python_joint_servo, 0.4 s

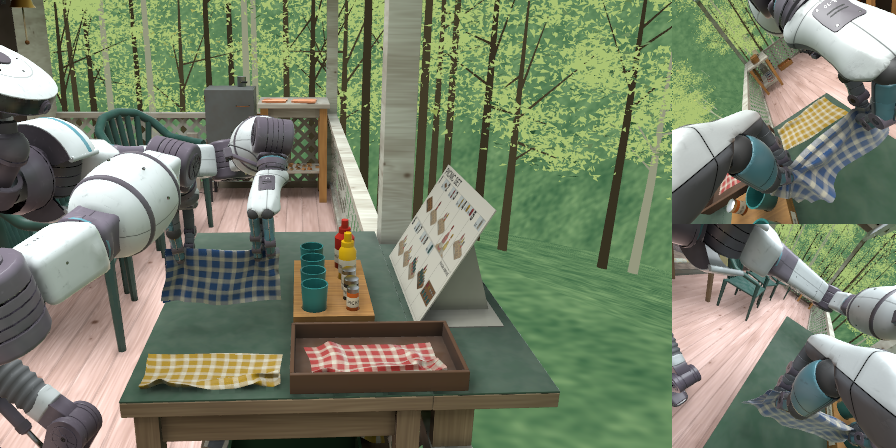R joints 125 33 -76 125 108 -65 -17, 474 99 165, -1 2 -100, -32 95 2, 0, tips 21 46 154, 31 62 155, 6 59 153. L joints 112 59 -61 119 100 -73 -14, 635 159 164, 0 1 -100, -31 95 1, 0, tips 22 -47 154, 31 -65 156, 6 -58 153. Torso joints 288. Base. Camera 1104 -1004 633, -24 92 -31, 97 26 1
right.servo_j([2.175, 0.572, -1.330, 2.183, 1.878, -1.129, -0.298])
right.gripper.move(0.000)
right.move_thumb(0.021, 0.046, 0.154)
right.move_index(0.031, 0.062, 0.155)
right.move_middle(0.006, 0.059, 0.153)
left.servo_j([1.957, 1.037, -1.066, 2.069, 1.753, -1.272, -0.244])
left.gripper.move(0.000)
left.move_thumb(0.022, -0.047, 0.154)
left.move_index(0.031, -0.065, 0.156)
left.move_middle(0.006, -0.058, 0.153)
torso.move(0.288)
base.move(0.000, 0.000, 0.000)

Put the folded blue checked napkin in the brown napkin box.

right.servo_j([2.187, 0.655, -1.282, 2.152, 1.977, -1.195, -0.397])
right.move_thumb(0.025, 0.078, 0.140)
right.move_index(0.028, 0.041, 0.145)
right.move_middle(0.007, 0.052, 0.149)
left.servo_j([2.012, 0.916, -1.073, 1.998, 1.725, -1.313, -0.184])
left.move_thumb(0.025, -0.080, 0.140)
left.move_index(0.028, -0.041, 0.145)
left.move_middle(0.007, -0.051, 0.149)
